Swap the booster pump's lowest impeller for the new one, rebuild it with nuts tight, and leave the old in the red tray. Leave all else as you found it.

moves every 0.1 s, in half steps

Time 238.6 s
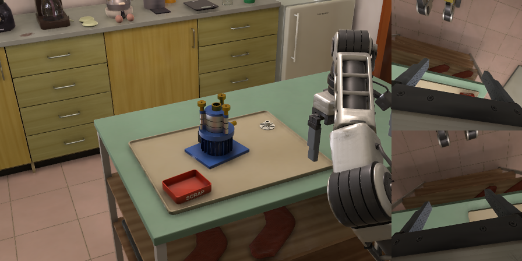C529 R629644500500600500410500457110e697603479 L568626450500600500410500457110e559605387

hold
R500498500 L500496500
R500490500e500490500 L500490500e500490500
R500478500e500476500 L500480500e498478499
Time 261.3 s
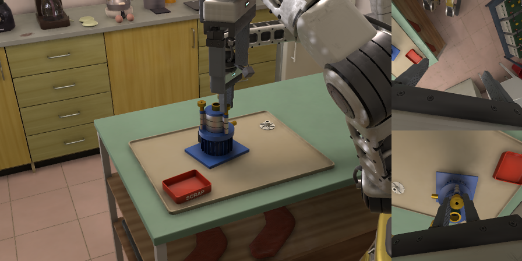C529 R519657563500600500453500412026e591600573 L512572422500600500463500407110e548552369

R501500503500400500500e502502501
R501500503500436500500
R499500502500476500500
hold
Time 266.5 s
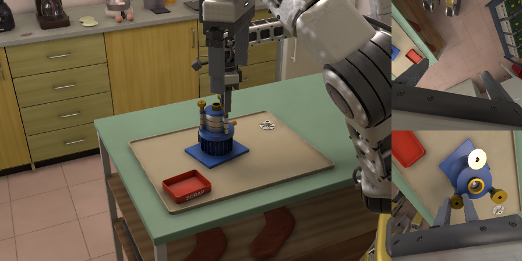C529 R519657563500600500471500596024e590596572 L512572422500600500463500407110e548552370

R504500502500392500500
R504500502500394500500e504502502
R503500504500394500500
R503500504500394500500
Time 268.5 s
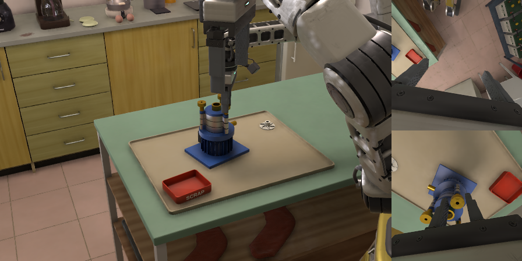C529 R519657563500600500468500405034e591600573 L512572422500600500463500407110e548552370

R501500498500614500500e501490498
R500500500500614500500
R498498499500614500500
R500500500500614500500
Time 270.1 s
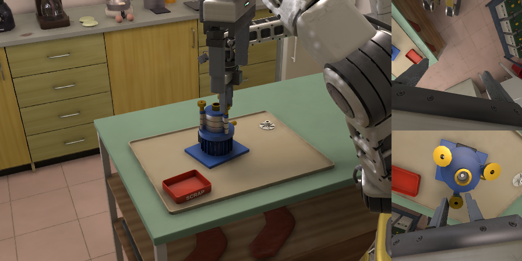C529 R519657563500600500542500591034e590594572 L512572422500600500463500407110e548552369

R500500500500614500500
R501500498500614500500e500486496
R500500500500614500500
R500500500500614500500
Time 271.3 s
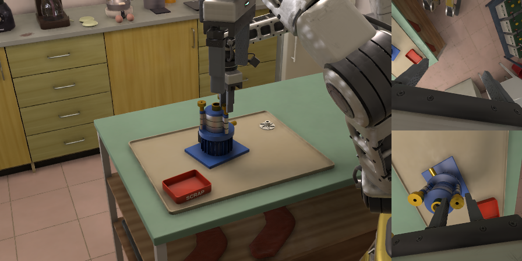C529 R519657563500600500539500408034e590588570 L512572422500600500463500407110e548552370

R500500500498420499500
R500500500500396500500
R500500500500392500500
R500500500500394500491e501506503
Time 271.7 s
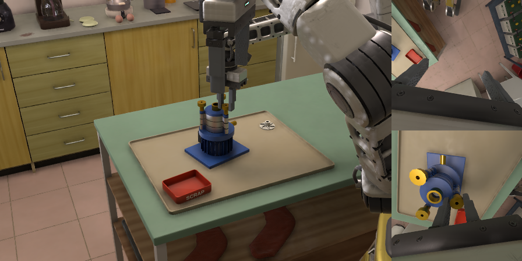C529 R519657563500600500588500453026e590591571 L512572422500600500463500407110e548552370

R500500500500394500500
R500500500500392500500
R502500501500392500500
R502500501500394500500
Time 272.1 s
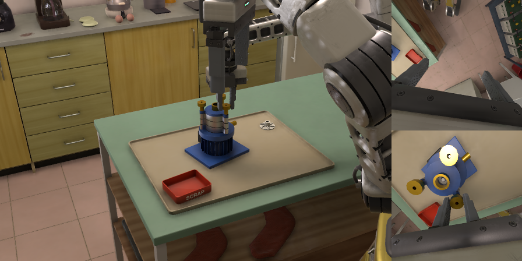C529 R519657563500600500596500529026e590593571 L512572422500600500463500407110e548552369

R503500499500394500500e502502501
R503500499500392500500
R503500499500392500500
R502500501500394500500
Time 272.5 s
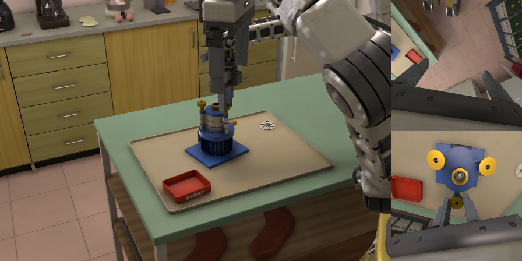C529 R519657563500600500547500588026e590594572 L512572422500600500463500407110e548552370

R502500501500394500500
R504500502500394500500
R504500502500392500500e504502502
R504500502500392500500
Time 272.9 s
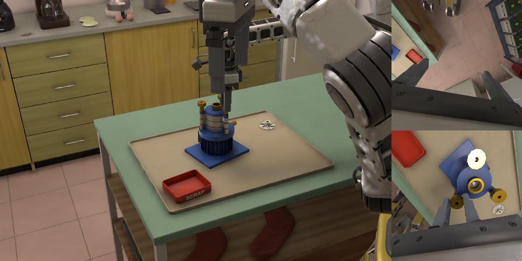C529 R519657563500600500471500596026e590596572 L512572422500600500463500407110e548552370

R504500502500394500500
R504500502500394500500
R503500504500394500500
R503500504500394500500
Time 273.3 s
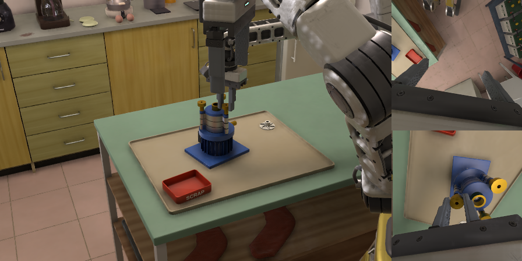C529 R519657563500600499412500547026e591597573 L512572422500600500463500407110e548552370

R501500503501394498500e498500499
R501500503503392499500
R501500503502392501500
R501500503500394500500
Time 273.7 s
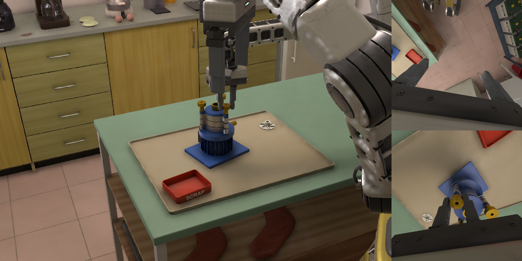C529 R519657563500600500405500470026e591598573 L512572422500600500463500407110e548552369

R501498503500394500500
R501496503502394501500e500498500
R501496503502394501500
R499494502502394501500
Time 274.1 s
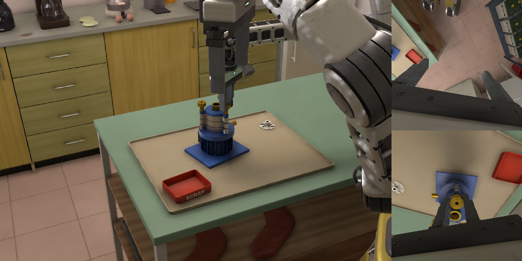C529 R519656563500600500453499412026e591599573 L512572422500600500463500407110e548552369

R499496502500400500500
R500498500501436498500
hold
R500500500500496500500
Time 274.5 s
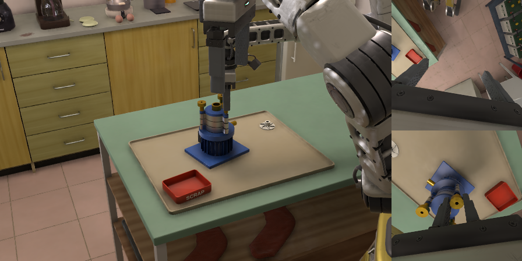C529 R519656563500600500499500400026e590600573 L512572422500600500463500407110e548552369

hold
hold
R500486500500510500500
R503472504502522501500
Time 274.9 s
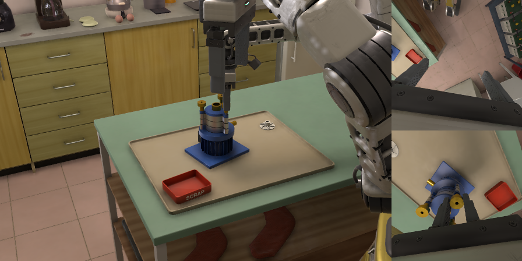C529 R519656563500600500499500400026e591600573 L512572422500600500463500407110e548552369

R517458514502530501500
R536454526500536500500
R560468544498538499500e558490516
R579488559498540499500e578500520
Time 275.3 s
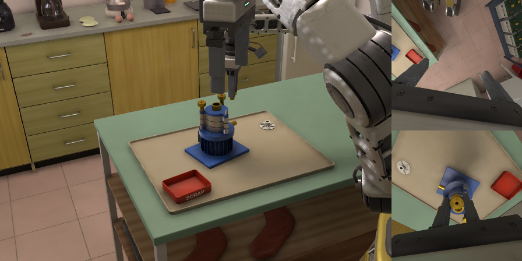C529 R524647567500600500475500403026e598597575 L512572422500600500463500407110e548552369

R589500567500540500500
R586506568500540500500
R577530560501538498500
R566558550501538498500
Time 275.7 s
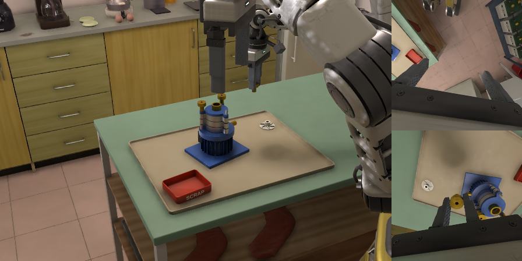C529 R544649583500600500445500416026e616601579 L512572422500600500463500407110e548552369

R549584536500540500500
R530600524500540500500
R517608514500538500500
R510608508500538500500
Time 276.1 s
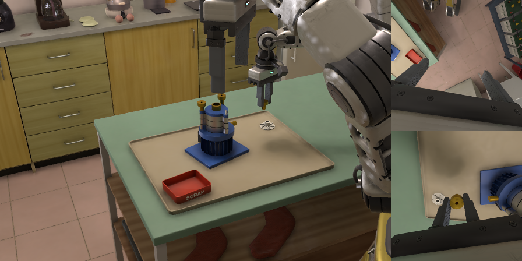C529 R552669589500600500423500436026e623608579 L512572422500600500463500407110e548552369

R505608503500532500500
R500604500500524500500e480514498
R500586500500514500500e478510502
R500562500
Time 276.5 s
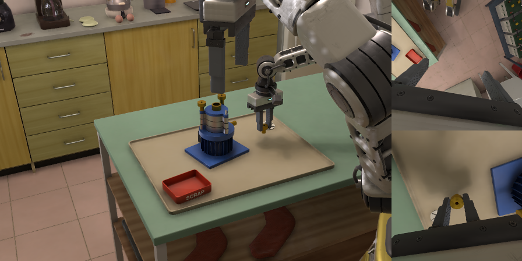C529 R552691589501600500413500451026e619612580 L512572422500600500463500407110e548552369

R500542500
R498526499
hold
R500508500
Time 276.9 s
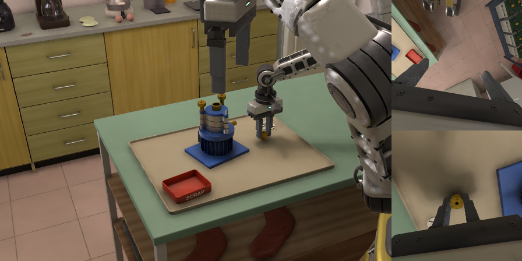C529 R552696589500600500413500452026e618613580 L513572422500600500463500407110e548552369

hold
hold
R499502502
hold
hold
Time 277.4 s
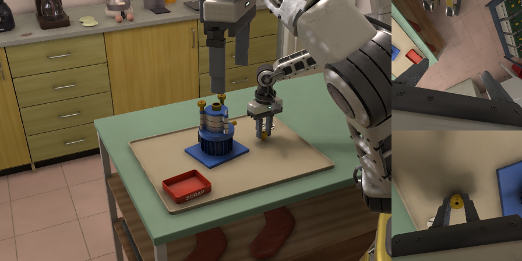C529 R552696589500600500413500451026e618613580 L512572422500600500463500407110e548552369

hold
R500500500
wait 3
R500500500500500500513
hold
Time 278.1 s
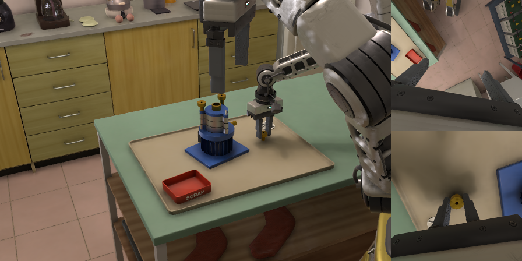C529 R552696589500600500413500451026e618613580 L512572422500600500463500407110e548552369

hold
hold
hold
R500488500500506500500
R500468500500516500500
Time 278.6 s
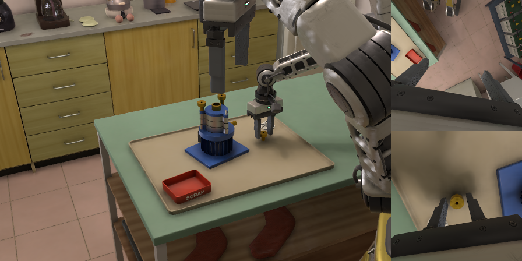C529 R552696589500600500412500453039e618613580 L512572422500600500463500407110e548552369

R500436500502526501500
R500408500500534500500
R497392501500538500500
R495388497500540500500
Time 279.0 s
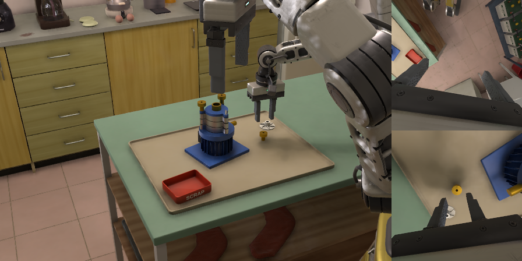C529 R552678590500600500403500474039e622609580 L512572422500600500463500407110e548552369

R489390496500540500500
R479392493498540499500
R458404486498538499500e455464498
R436420479500538500500e434458496
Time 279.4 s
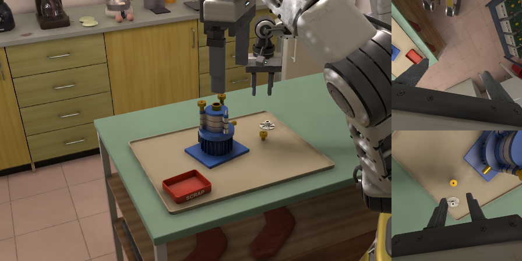C529 R547655588500600499400500504039e619604579 L513572422500600500463500407110e548552369

R415446472501540498500
R402478467500540500500
R394498465500538500500
R391500466500538500500
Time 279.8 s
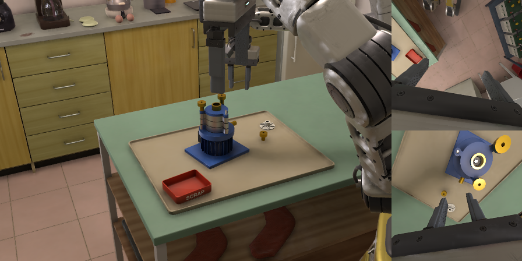C529 R527648581500600500405500532039e599598576 L512572422500600500463500407110e548552369

R392500464500540500500
R395502463502540501500
R410506469502536501500
R433514477501528503500
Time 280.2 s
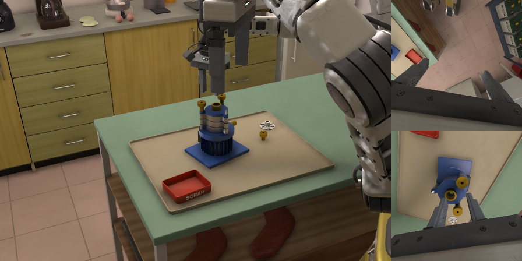C529 R506648573501600500418501558039e577597565 L512572422500600500463500407110e548552369

R461512488501518503500
R486506497
hold
hold
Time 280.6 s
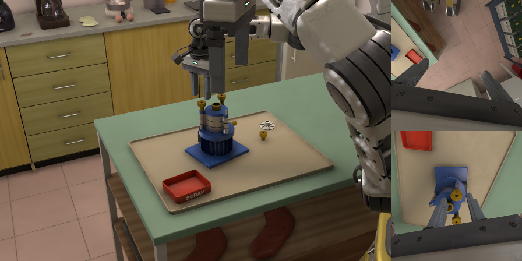C529 R501650571500600500423500564039e572598562 L512572422500600500463500407110e548552369

R499502502
R502514501
R502528501
R502534501
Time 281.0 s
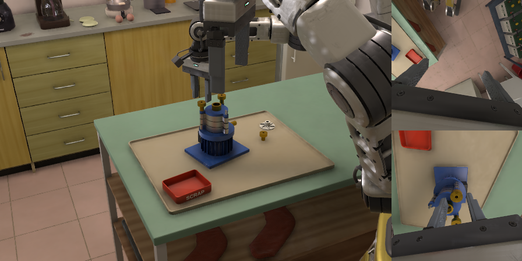C529 R501653571500600500423500564039e573599563 L512572422500600500463500407110e548552369

R502532501500508500500
R502520501500544500500
R500510500500584500500e499492497
R500502500500604500500e497488496
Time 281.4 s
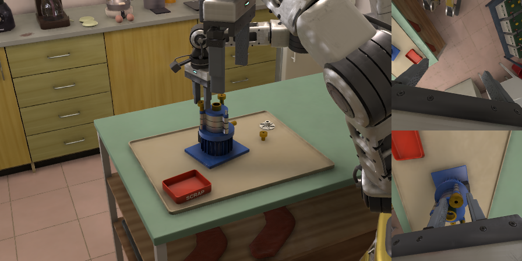C529 R501658571500600500447500585039e573601563 L512572422500600500463500407110e548552369

R500498500500608500500
R500500500500608500500
R500500500500608500500
R500500500500606500500
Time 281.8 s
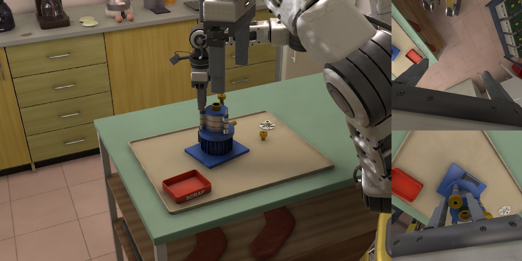C529 R501658571500600500523500597039e573599563 L512572422500600500463500407110e548552369

R500500500500606500500
R500500500500608500500
R500500500500608500500
R500500500500608500500
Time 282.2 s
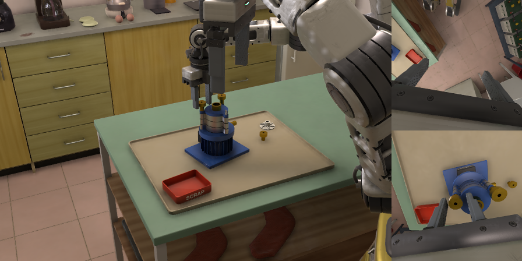C529 R501658572500600500585500552039e573599562 L512572422500600500463500407110e548552369

R501500498500608500500
R502500492498608499500e500488496
R503498495498608499500
R501498498498608499500
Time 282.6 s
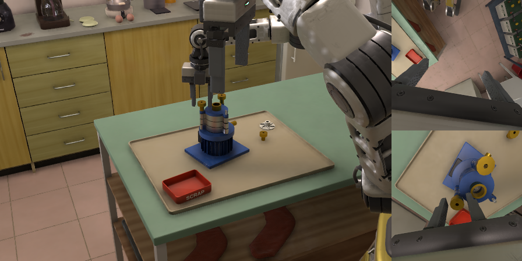C529 R501658572499600500599501486038e573597562 L512572422500600500463500407110e548552369

R503500495498608499500
R503498495500608500500
R501500498498608499500
R499502502498608499500
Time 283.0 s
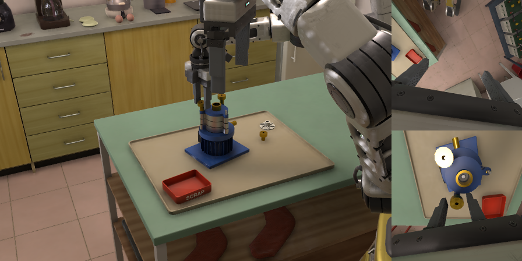C529 R501657571500600500559500420039e573596561 L513572422500600500463500407110e548552369

R500502500500602500500e494488494
R500500496500568500500e493468485
R501498498500534500500e489460478
R499498502500512500500
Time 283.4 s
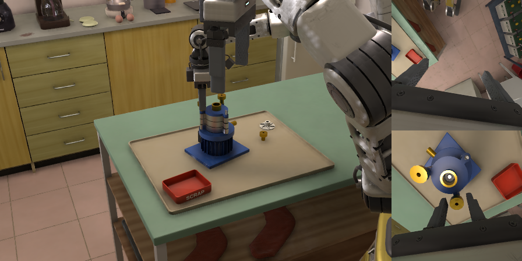C529 R501658571500600500503500400039e571590559 L512572422500600500463500407110e548552369

hold
hold
R502500501500500500471
hold
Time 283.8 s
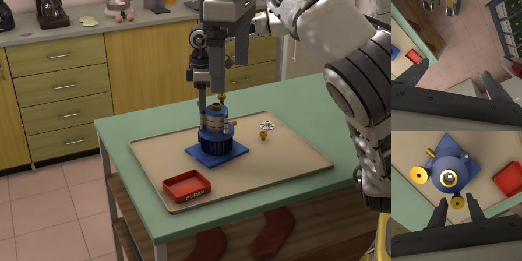C529 R501658571500600500500500400032e571590558 L512572422500600500463500407110e548552369

hold
hold
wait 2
R501500503500456500500
R499500502500410500500e505522512
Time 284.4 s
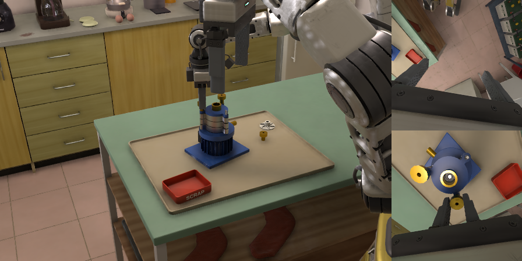C529 R501658571500600500511500401025e571590558 L512572422500600500463500407110e548552369

R499500502500390500500
R499500502500390500500
R501500503500390500500
R502500501500390500500
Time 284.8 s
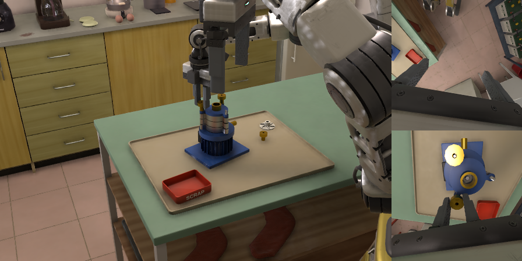C529 R501658571500600500573500432025e572594560 L512572422500600500463500407110e548552369

R502500501500390500500
R502500501500390500500
R502500501500390500500
R503500499500390500500
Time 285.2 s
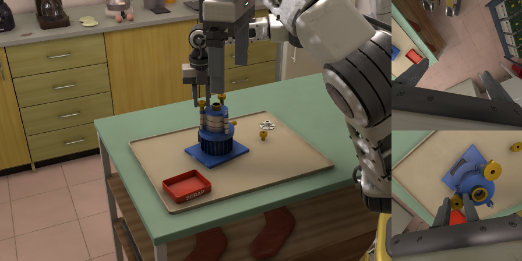C529 R501658571500600500599500516025e572596561 L512572422500600500463500407110e548552369

R503500499500390500500
R504500500500390500500
R504500500500390500500
R504500500500390500500
